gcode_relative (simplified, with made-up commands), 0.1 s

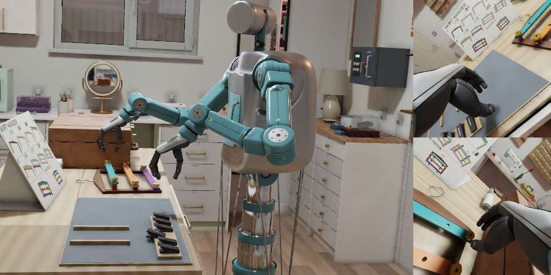R 564 -286 104, 0 0 -100, 100 -8 0, 33, tips 15 23 124, 24 71 125, 7 72 125. L 382 268 123, 0 0 -100, -100 6 0, 39, tips 15 -19 124, 24 -73 125, 6 -73 125. Base. Camera 559 2048 530, -16 -97 -15, -99 16 5

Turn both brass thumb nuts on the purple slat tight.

T1 G91 G1 X-6.4 Y-1.1 Z0.1 A-0.1 B0.0 C4.3 S33.5
T2 G91 G1 X1.1 Y-10.8 Z-0.5 A0.0 B-0.1 C-1.5 S37.0
T2 M100 (thumb) 0.0 2.6 0.0
